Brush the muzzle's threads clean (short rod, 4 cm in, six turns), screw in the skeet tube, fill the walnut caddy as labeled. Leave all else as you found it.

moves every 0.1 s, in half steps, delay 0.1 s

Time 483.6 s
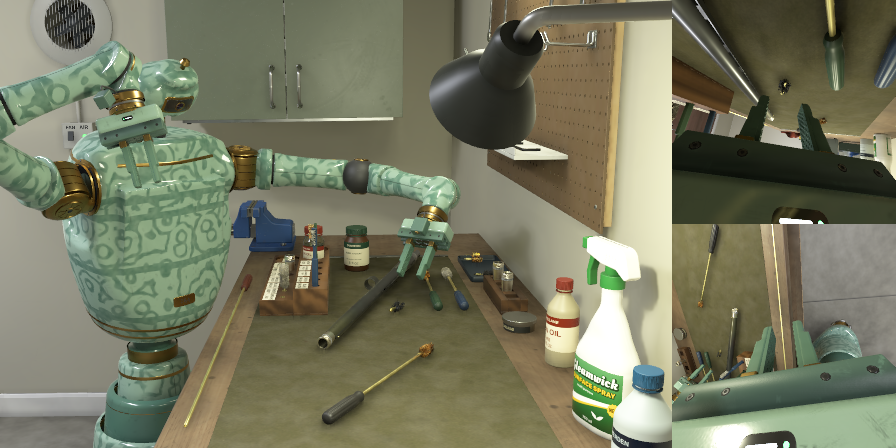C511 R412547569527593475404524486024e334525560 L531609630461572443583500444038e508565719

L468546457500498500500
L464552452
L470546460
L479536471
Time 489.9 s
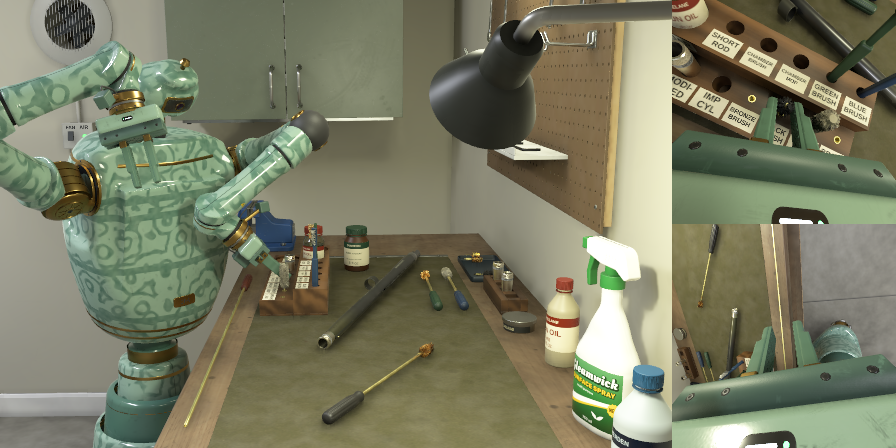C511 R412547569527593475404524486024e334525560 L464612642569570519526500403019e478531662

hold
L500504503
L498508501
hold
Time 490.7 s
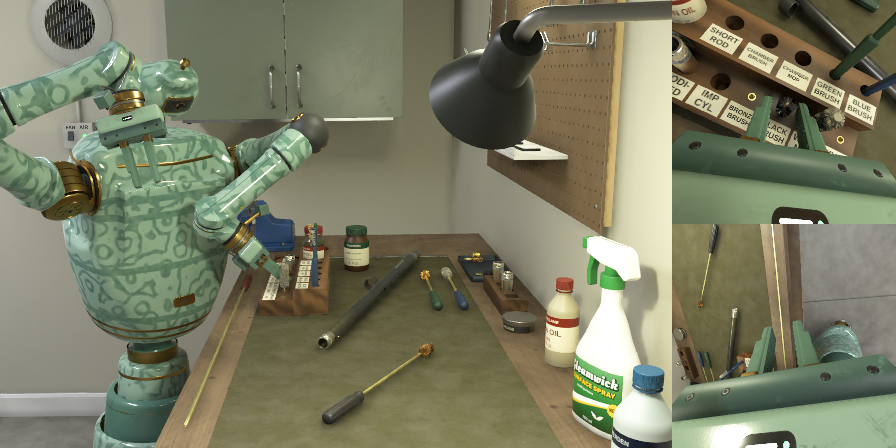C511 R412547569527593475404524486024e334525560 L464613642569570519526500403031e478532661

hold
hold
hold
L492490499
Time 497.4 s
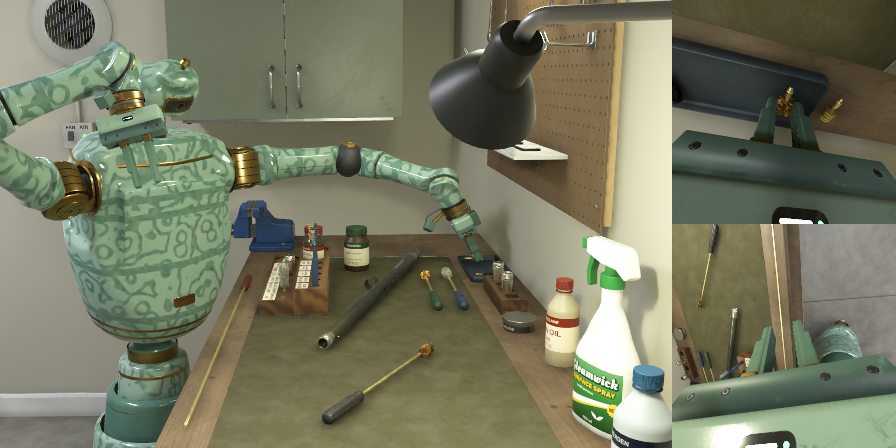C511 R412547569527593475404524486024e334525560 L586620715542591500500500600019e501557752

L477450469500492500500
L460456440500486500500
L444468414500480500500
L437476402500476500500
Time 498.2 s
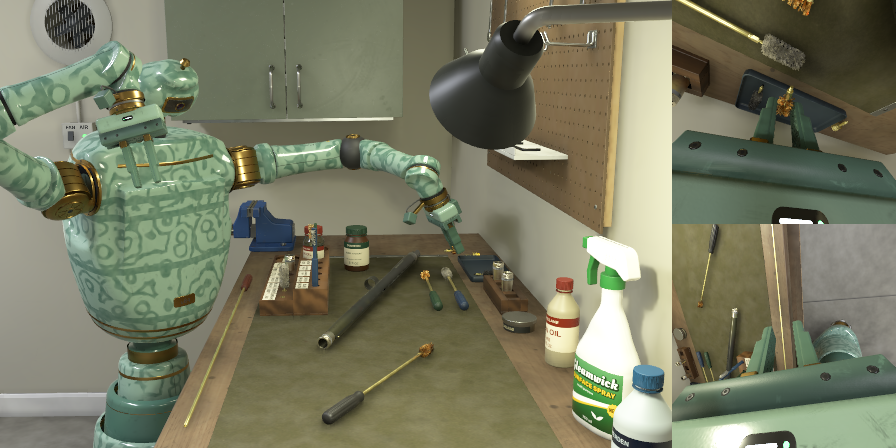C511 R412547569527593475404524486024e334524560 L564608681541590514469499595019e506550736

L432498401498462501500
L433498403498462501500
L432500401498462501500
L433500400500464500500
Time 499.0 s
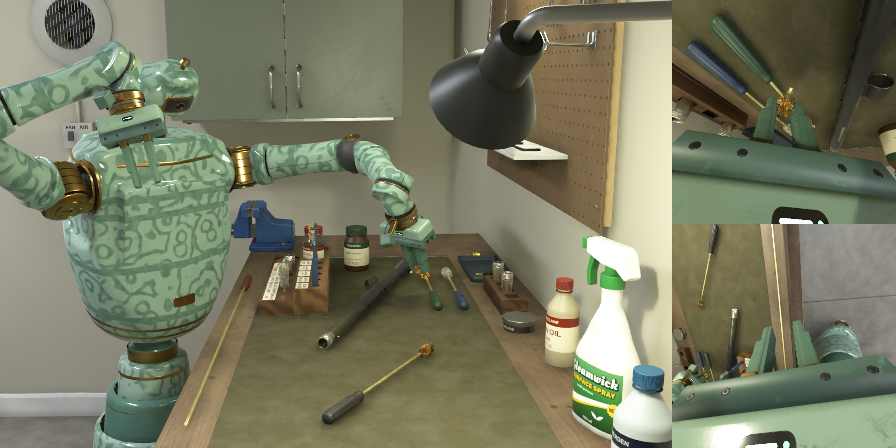C511 R412547569527593475404524486024e334524560 L533610634527591532424500565019e503549690

L440522405499480498500
L454540432500486500500
L474552462500492500500
L491548484
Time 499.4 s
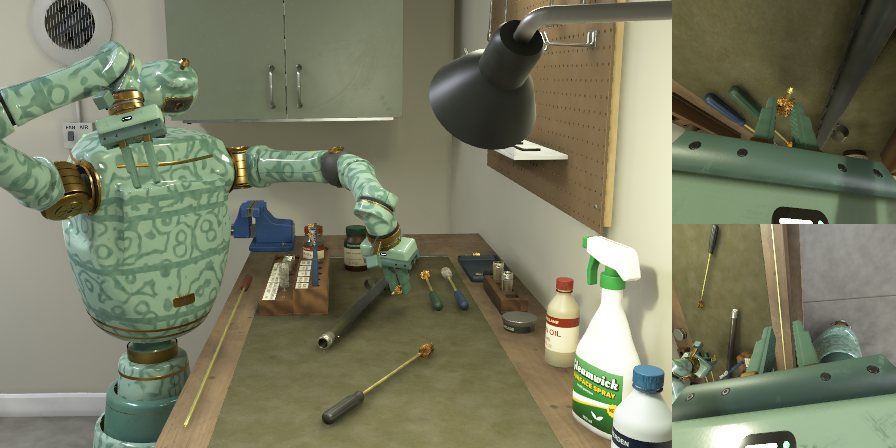C511 R412547568527593475404524486024e334525560 L525618622524590535418499557019e494556672

L498532497
L500514500497500500500
L500504503500500500516
L500500503500500500500
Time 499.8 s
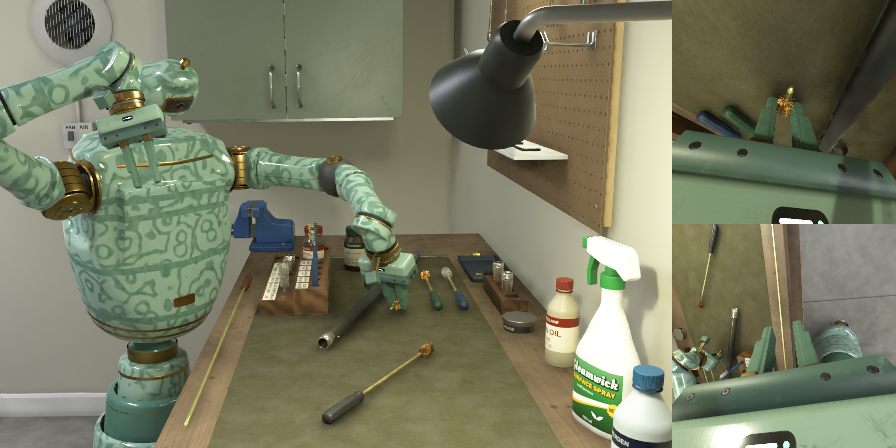C511 R412547569527593475404524486024e334525560 L525623621524591535418500557020e494559671

hold
hold
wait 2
L499488498
L498476497
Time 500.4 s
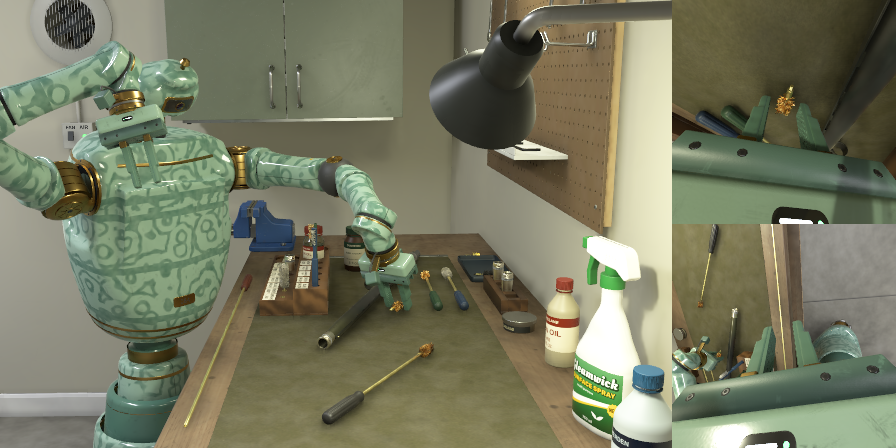C511 R412547569527593475404524486024e334525560 L525623621524591535418500557035e494558671

L495462494500502500500
L497456492499510498503
L511456494495530496500
L526462495492550496500
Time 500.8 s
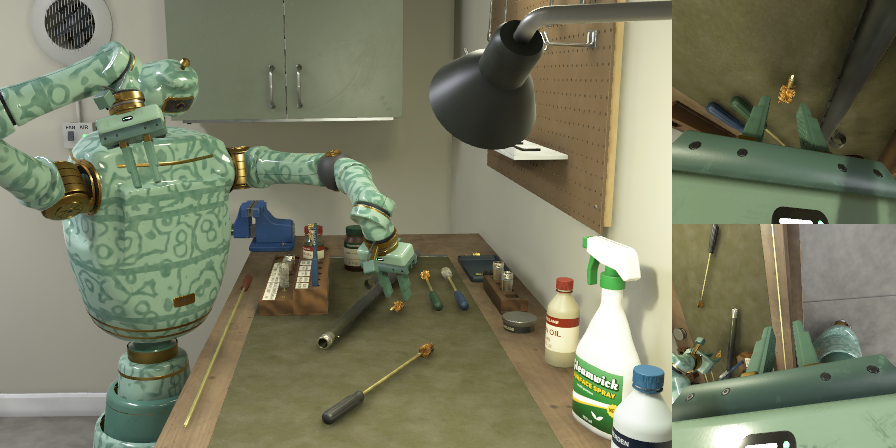C511 R412547568527593475404524486024e334525560 L525614619529591530424502565035e495553674

L533470498489558496500
L533476498489558496500
L529480499488558497500
L526482498487560500500
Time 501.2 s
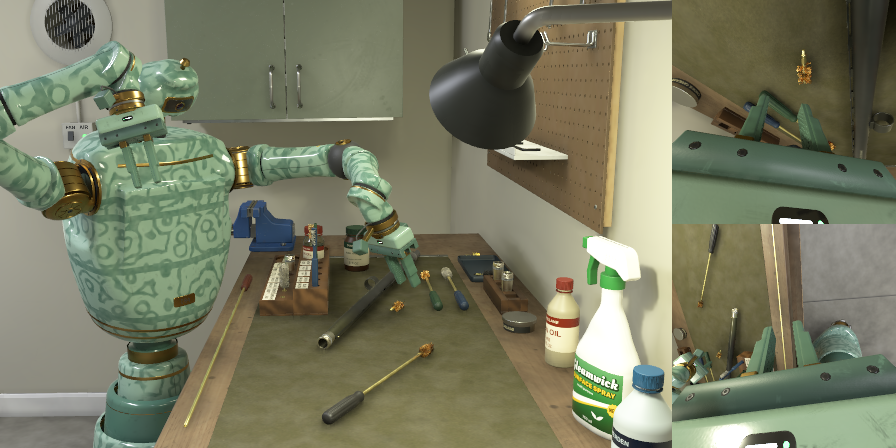C511 R412547569527593475404524486024e334525560 L532609619539591511454509588038e502550687

L524484499488560501500
L523488501490560500500
L520488500490560500500
L516488501491562502500
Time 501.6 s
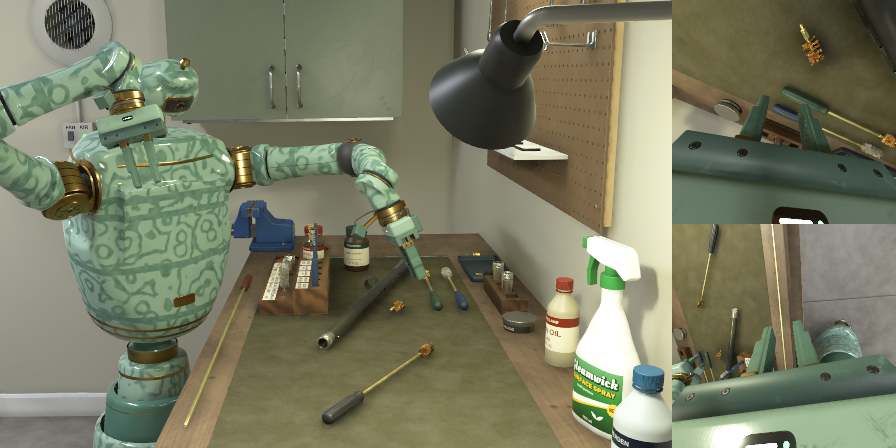C511 R412547569527593475404524486024e334525560 L537606619538591485498518598038e507551701

L515488504493560500500
L515488504495560496500
L514490505495560494500
L515492506495560494500
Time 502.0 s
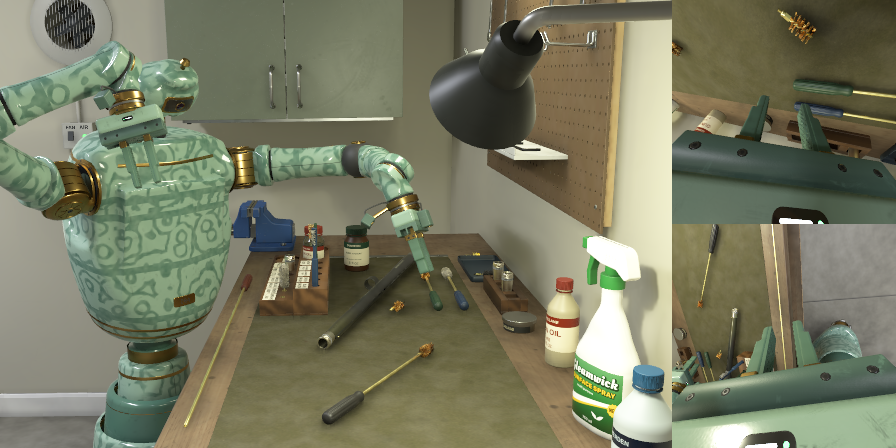C511 R412547569527593475404524486024e334525560 L540603619527589465541522588038e508554710

L514490509494560492500
L513490510493560490500
L510492513493560488500
L508494514490558487500
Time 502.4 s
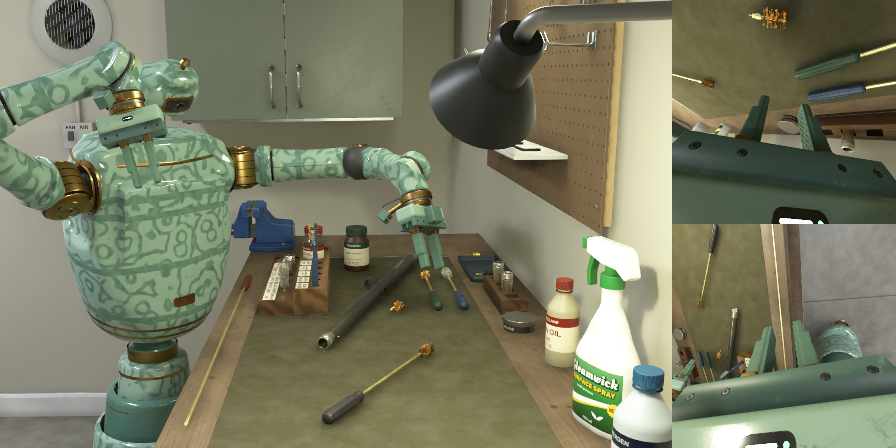C511 R412547569527593475404524486024e334525560 L543601621514586451577522560038e509556716

L503498518489556486500
L498500521488558484500
L489504523486558485500
L481508521486558488500
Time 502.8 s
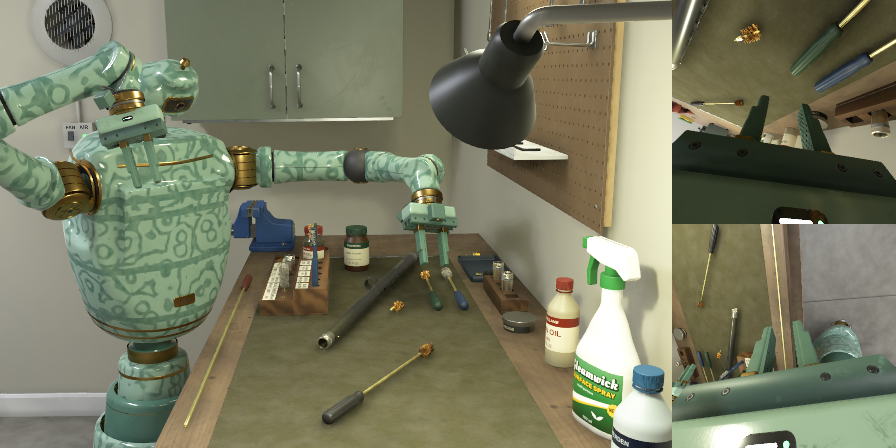C511 R412547569527593475404524486024e334525560 L543601625497580440598515514038e508560722

L474512519486558488500
L470514517486558488500
L465518516486560491500
L464520515487558492500
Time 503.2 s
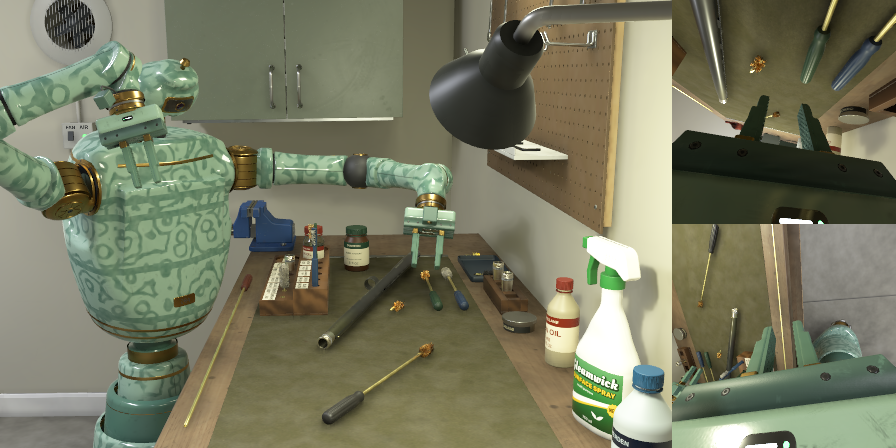C511 R412547569527593475404524486024e334525560 L537604629476574437595506471038e508564723

L466522511490552493500
L473522507495542494500
L485512504498524497500
hold
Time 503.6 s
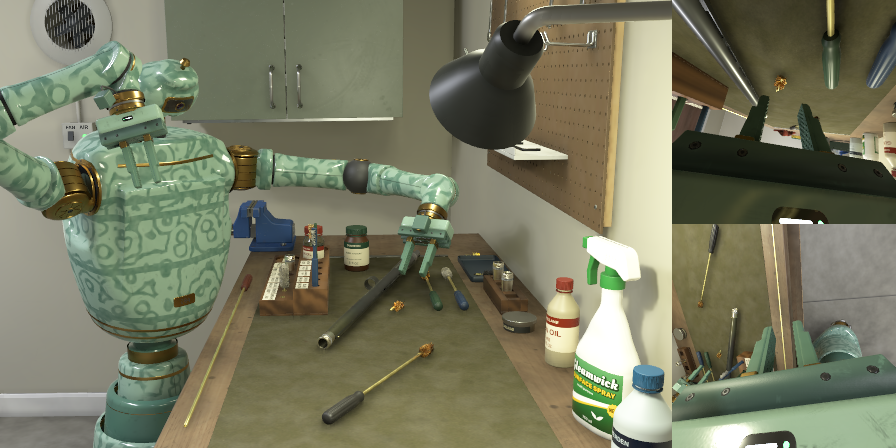C511 R412547569527593475404524486024e334525560 L532608631461572442583500444038e508566720

L498500501
hold
L498504497
L485522479502502499500
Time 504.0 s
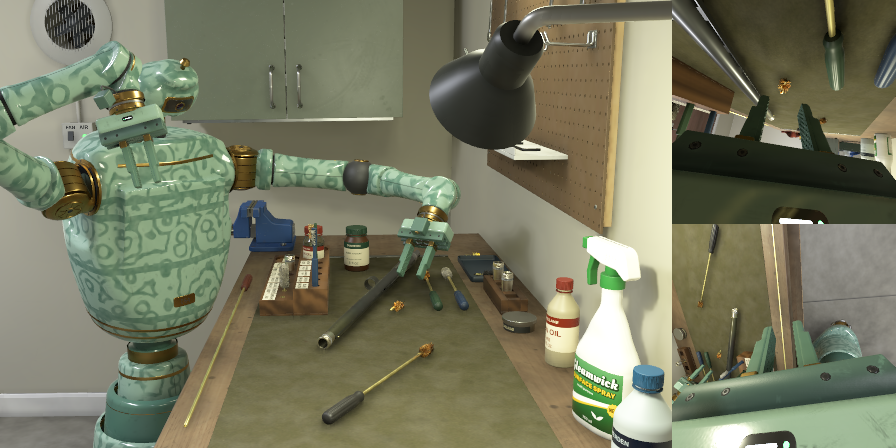C511 R412547569527593475404524486024e334525560 L531609630460572443582500443038e508566719

L471544461
L468552454500502500500
L473546460
L480534473
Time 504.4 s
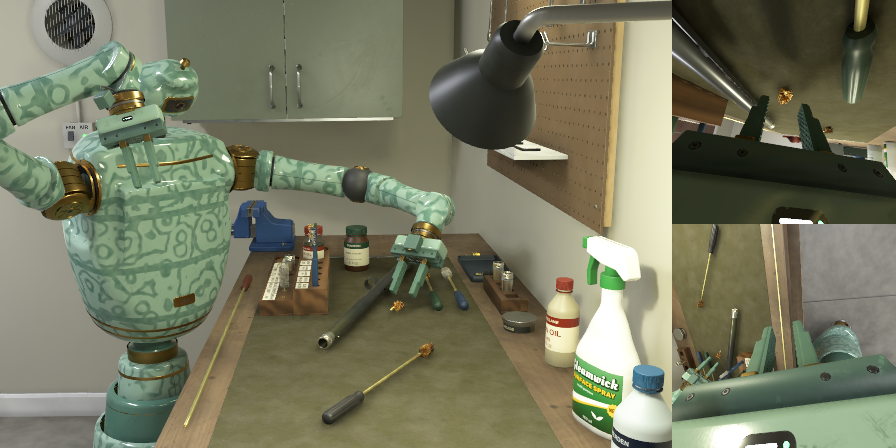C511 R412547569527593475404524486024e334525560 L526619622460572444581500442038e507571713

L485522484
L490512490
L494508495
L498504497
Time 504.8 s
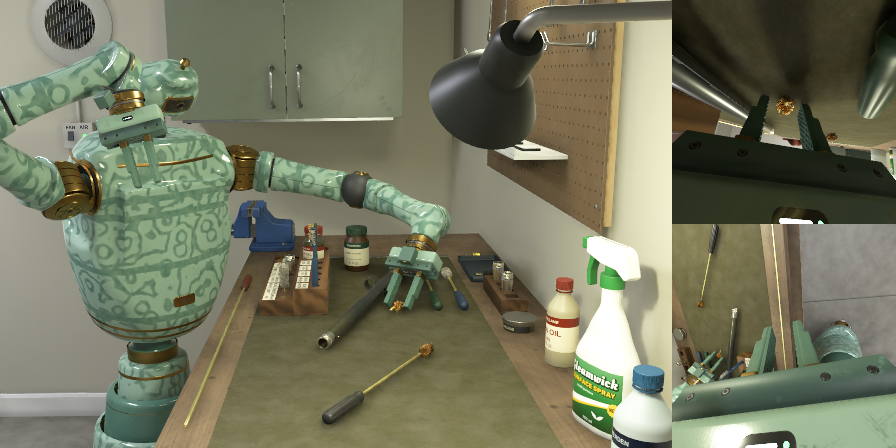C511 R412547569527593475404524486024e334525560 L523623619460572443581500442038e507573711

hold
hold
L500500500500500500462
hold
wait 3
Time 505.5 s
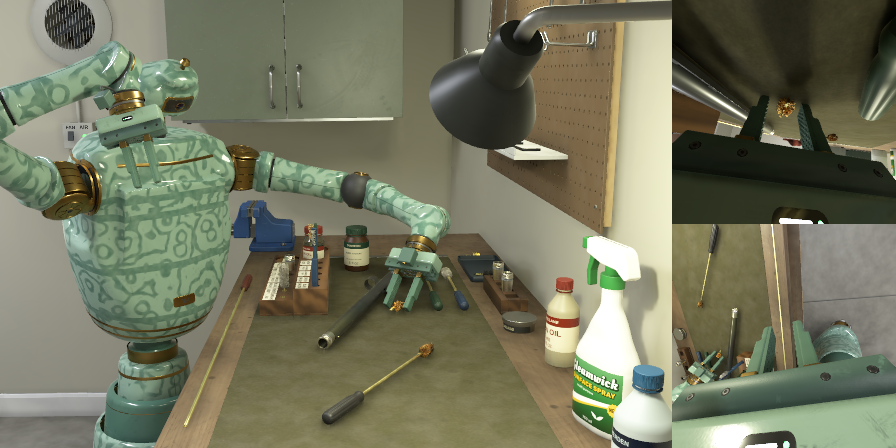C511 R412547569527593475404524486024e334525560 L523623619459572444581500442019e507573711

hold
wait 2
L498488501
L498476501500500497500
L492456506505502494500
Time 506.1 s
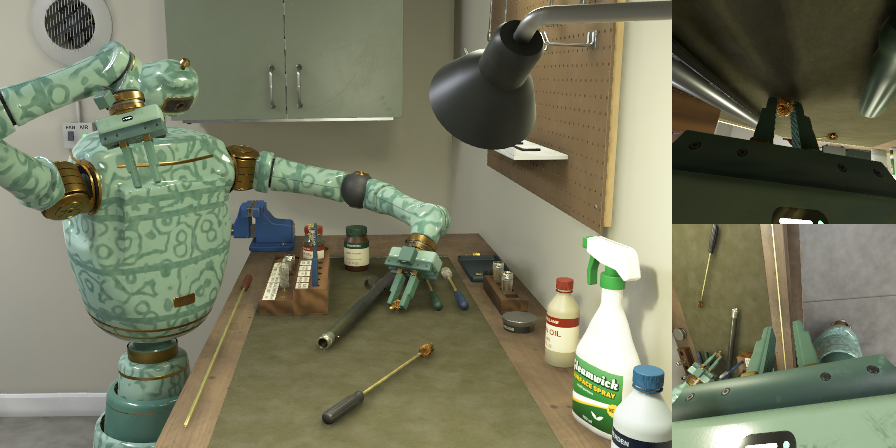C511 R412547569527593475404524486024e334525560 L523619619460573444581499442019e507572712

L481442514509504488500
L460432530517508480500
L438430544526512471500
L424434552533514463500
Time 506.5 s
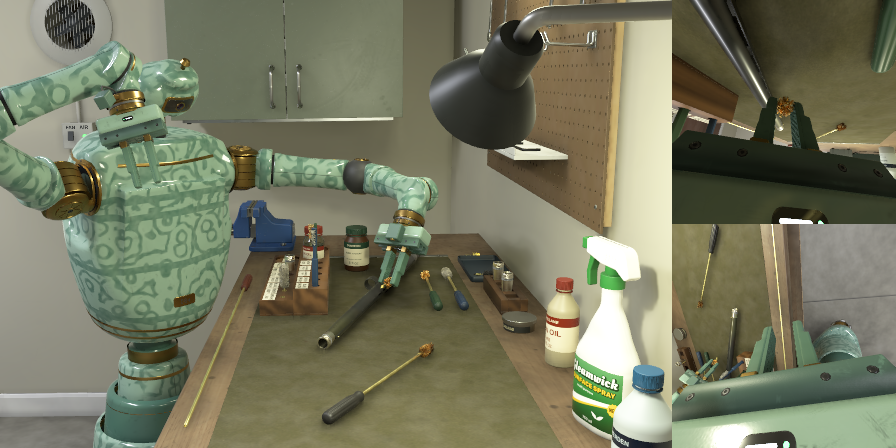C511 R412547569527593475404524486024e334525560 L515607625469584455578495437019e509561718

L421444554536514458500
L424454552538516454500
L427462549540516453500
L430468547541516452500e485416454
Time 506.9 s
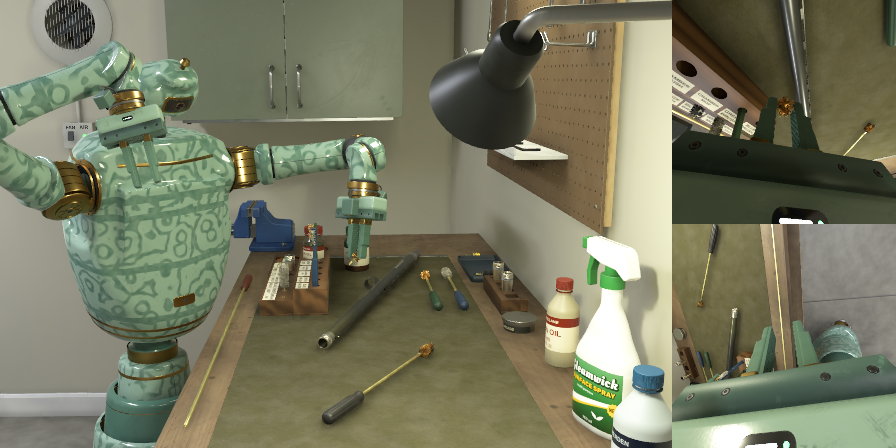C511 R412547569527593475404524486024e334525560 L499597635497598482568489427019e508546718

L432472543541514455500e475414436
L431476541541514455500
L428480541540514453500
L418486541540514453500
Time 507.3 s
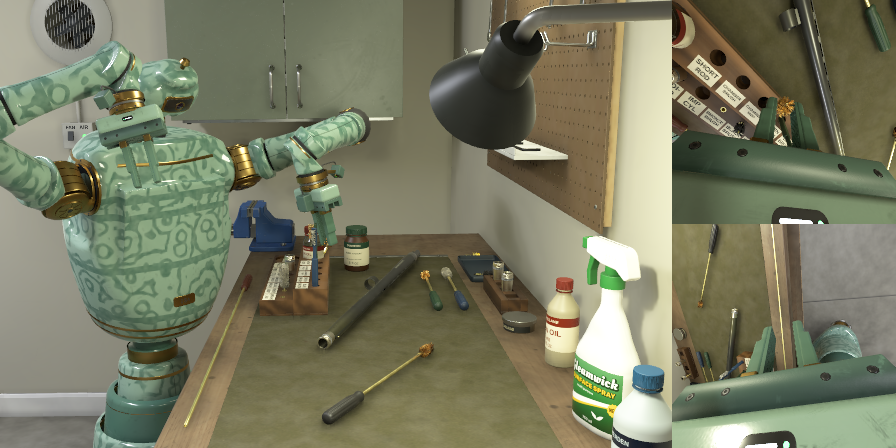C511 R412547569527593475404524486024e334524560 L482591646535593513554491416019e501528703

L413498540538514454500
L413522537535514457500
L420546530531512462500
L449564518522508476500
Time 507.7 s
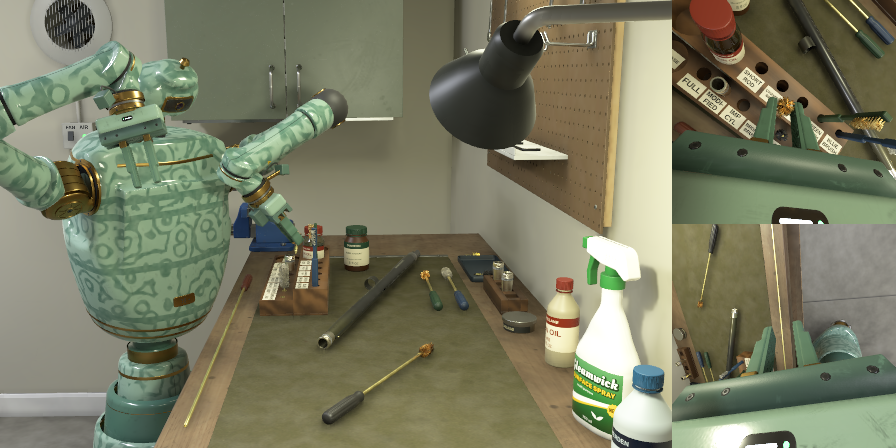C511 R412547569527593475404524486024e334524560 L467596652561575527544497410019e485521676

L479568508513504488500
L495544504
hold
hold
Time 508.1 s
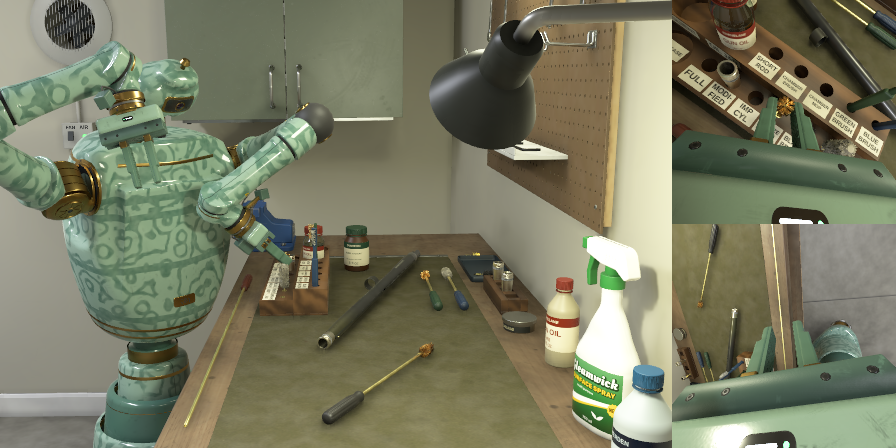C511 R412547569527593475404524486024e334524560 L464605653565570531543500410019e481527666

hold
L502510503
L505520504
L504522505
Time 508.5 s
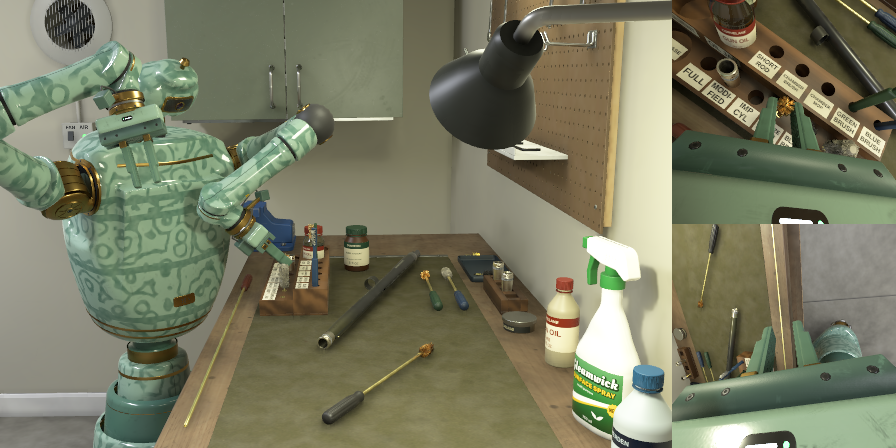C511 R412547569527593475404524486024e334524560 L464608653565570531543500410019e482529666

L501518502
L502512499
L503506500
hold
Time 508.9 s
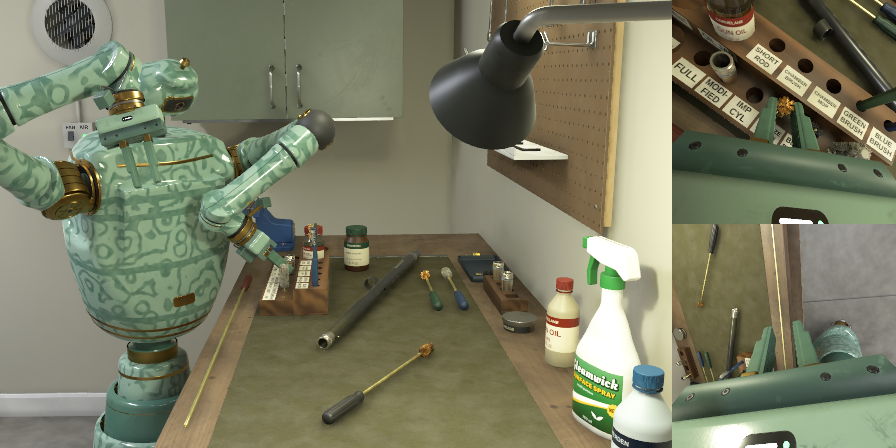C511 R412547569527593475404524486024e334524560 L465610653565570530543500410019e482531665

L502502503
L502502506
L499502506
hold
L496502505
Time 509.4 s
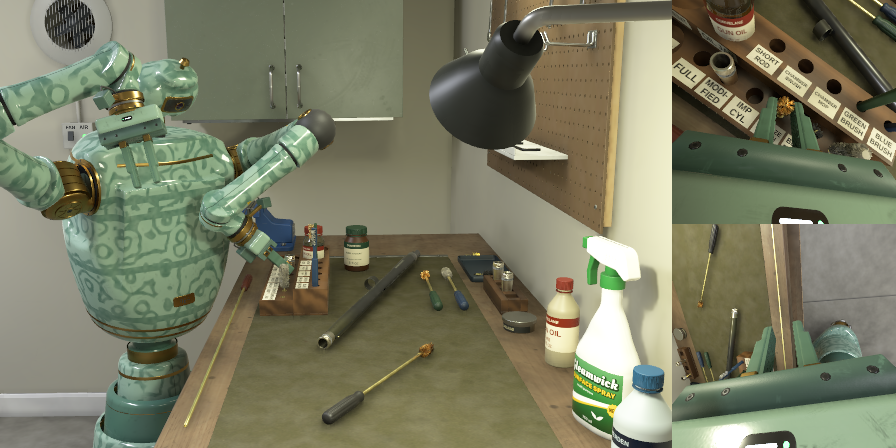C511 R412547569527593475404524486024e334524560 L465610654565569530542499409019e482531665

L495502504
L496502501
L497502500
L500502497
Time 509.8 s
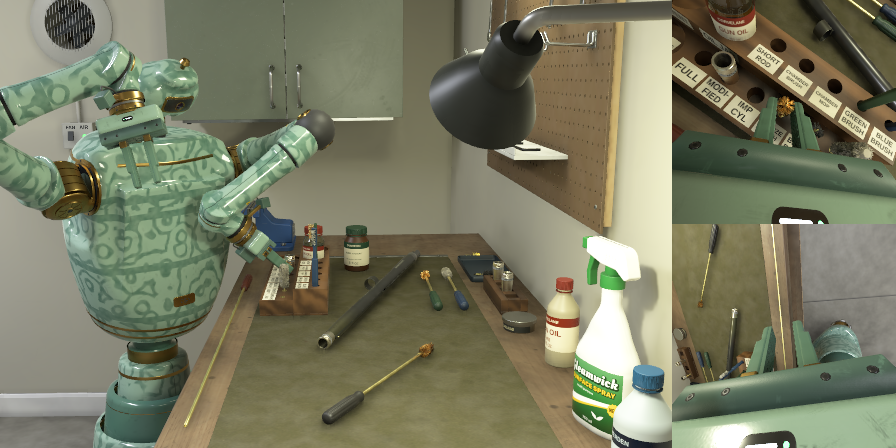C511 R412547569527593475404524486024e334525560 L464611654565570530543500409019e482531665

hold
L502498499
L504498499
L504500499
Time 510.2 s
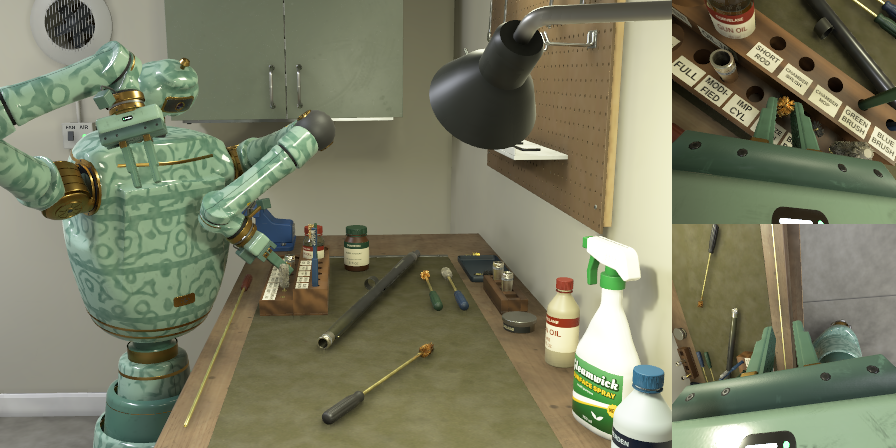C511 R412547569527593475404524486024e334524560 L464611653565570531543500410019e482531665

L501504502
L500506503
L498504501
hold
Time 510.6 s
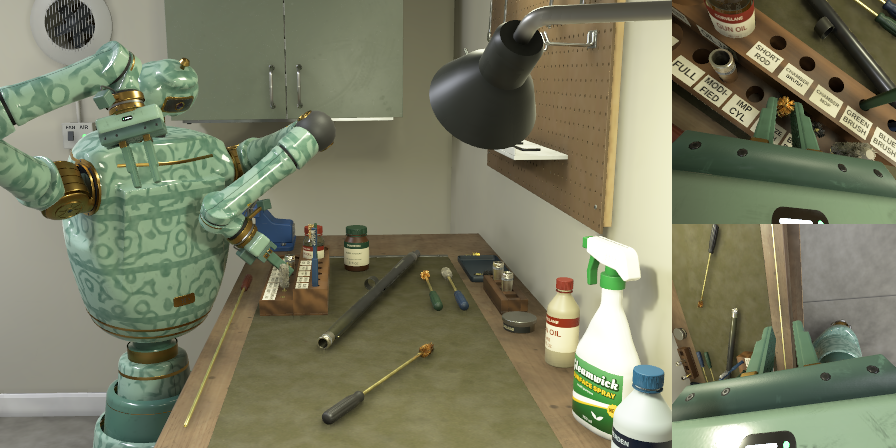C511 R412547569527593475404524486024e334524560 L464612653565570531543500410019e482532665

hold
L500504500
L500508500
hold
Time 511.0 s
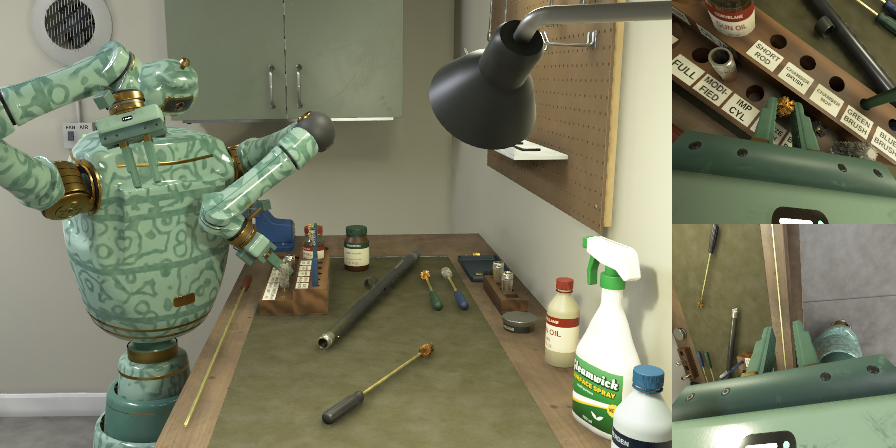C511 R412547569527593475404524486024e334524560 L464612653565570531543500410019e482533664

L498502501500500500512
hold
hold
hold
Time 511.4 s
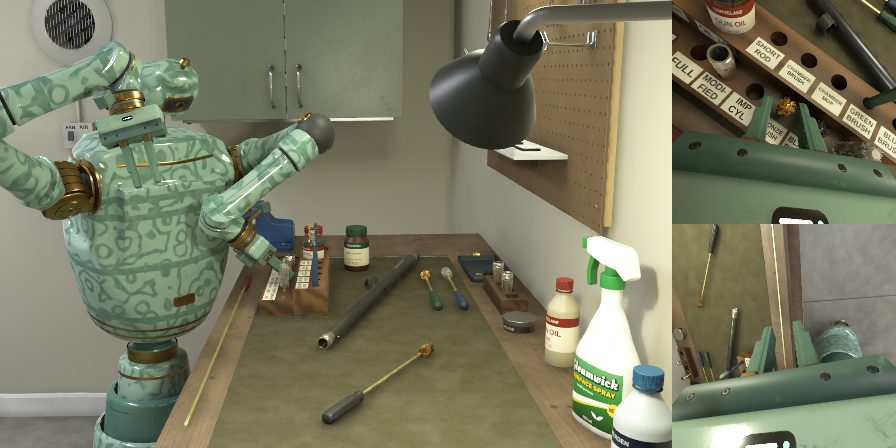C511 R412547569527593475404524486024e334524560 L464613653565570531543500410031e482533664

hold
hold
hold
L493492498
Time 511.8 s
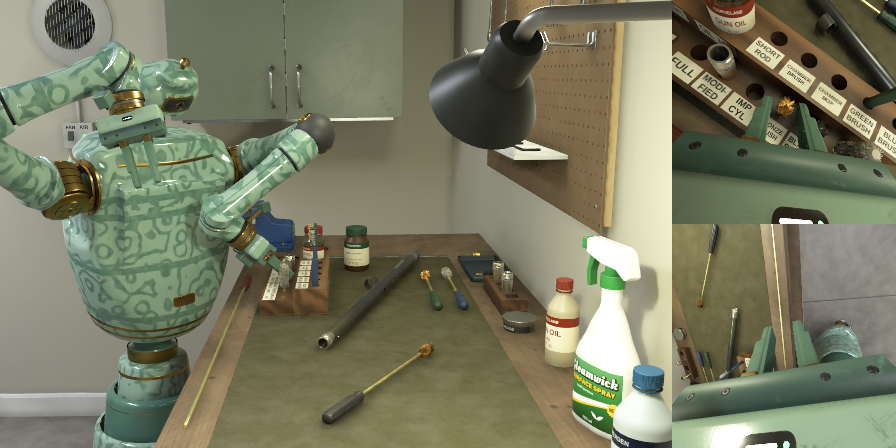C511 R412547569527593475404524486024e334524560 L464613653565570531543500410031e482533664

L485482494
L474472489e483492490
L468460487499498498500
L476436488492490499500
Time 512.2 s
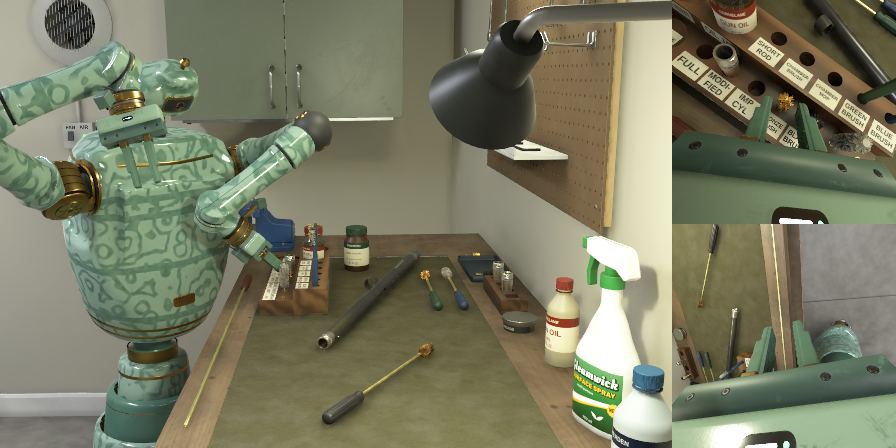C511 R412547569527593475404524486024e334525560 L460608652565570531543500410031e479530663

L495418496485480496497
L538426517480472497500
L577442537476466498500
L600460548472462496500e573478618
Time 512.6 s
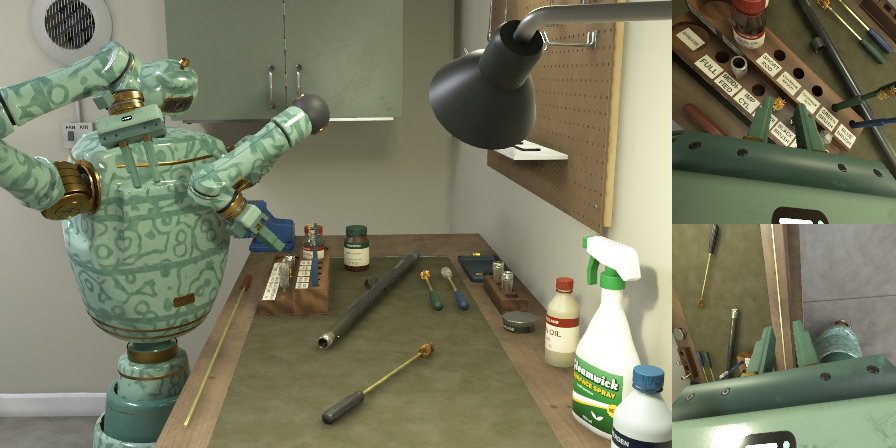C511 R411547569527593475404524486024e334525560 L463593652561572532557489418028e484519677

L605470554471458494500e571492629
L602478557469456495500
L599484556464454495500
L599490556461452494500
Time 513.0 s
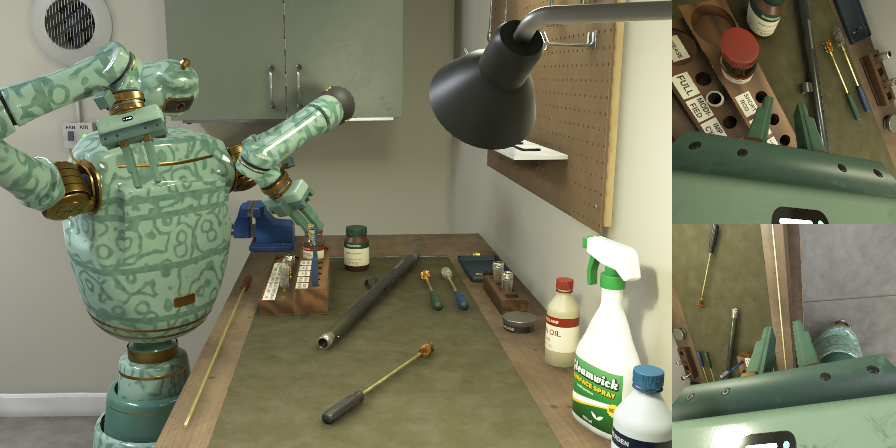C511 R412547569527593475404524486024e334525560 L485587664553578533578471445028e497519706

L596496556462450493500
L589500553462450493500
L585500551462450493500
L584502552461450491500
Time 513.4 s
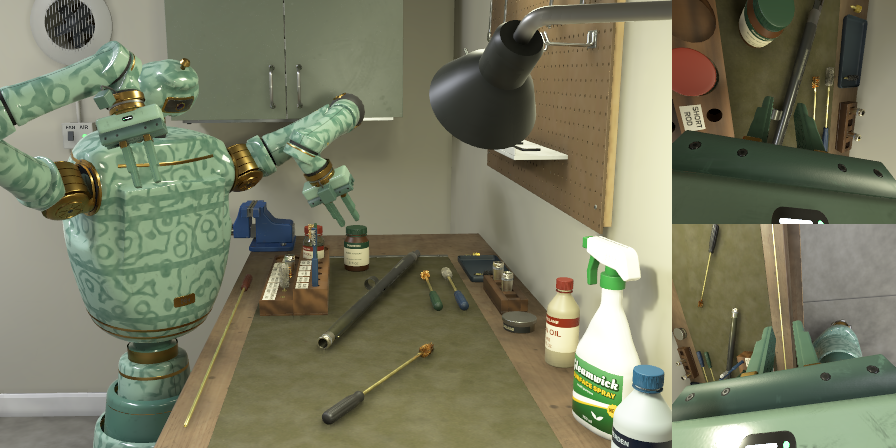C511 R412547569527593475404524486024e334525560 L505586675545585527589457487028e501527732

L582506554463448490500
L581508552464448492500
L581508552466448491500
L581510555466448491500
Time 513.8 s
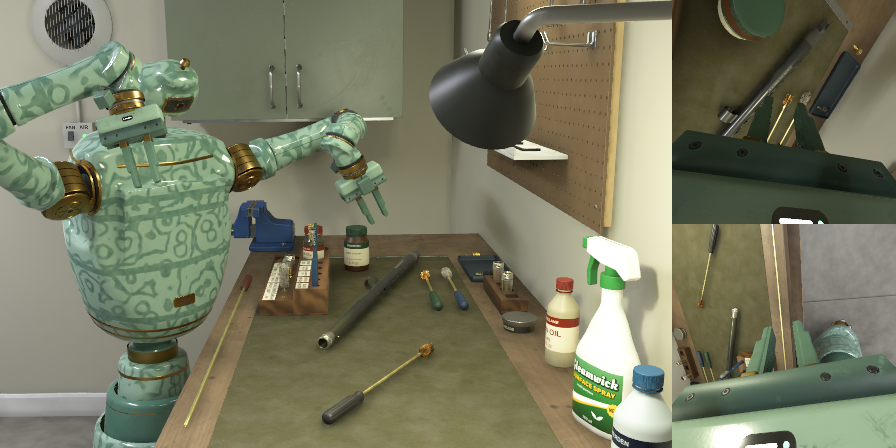C511 R412547569527593475404524486024e334525560 L523587686541589520583455533028e499539750

L582512556466446491500
L584514560467446492500
L589516563467446492500
L593520568468446494500
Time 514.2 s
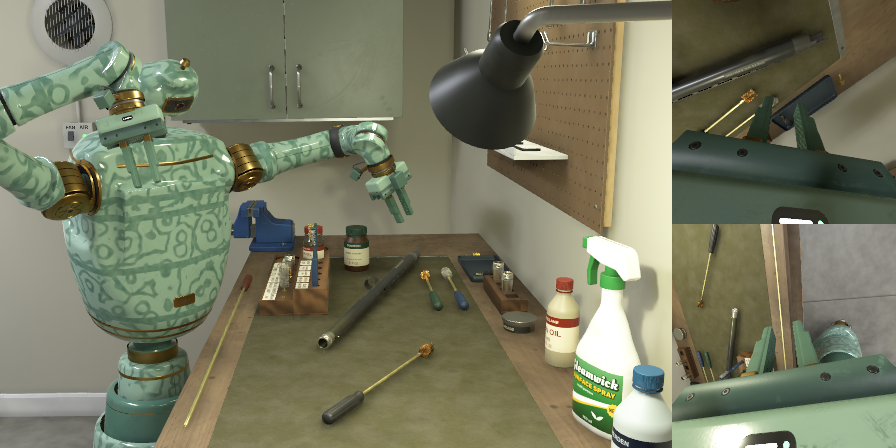C511 R412547569527593475404524486024e334525560 L540590699540591513559464573028e494550761

L592524571470448493500
L593526575471452494500
L592530576474456495500
L592534576475460493500
